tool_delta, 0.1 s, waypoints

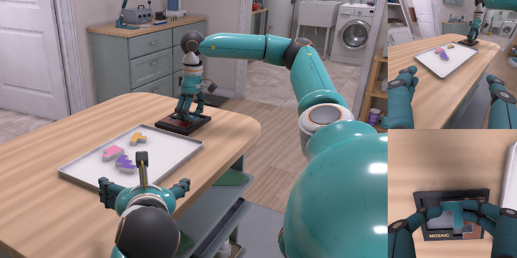R 1 437 997, 0 100 -1, -52 -1 -85, 32, tips 0 -26 130, 12 24 130, -12 24 130. L -84 365 526, -15 34 93, 99 2 15, 126, tips 0 75 145, 12 -74 147, -12 -74 147. Base. Camera 461, 1 43 90, 100 -1 0

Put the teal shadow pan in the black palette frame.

R501502503501500501485t500503498i500497499m500497499 L500500500 B500500500
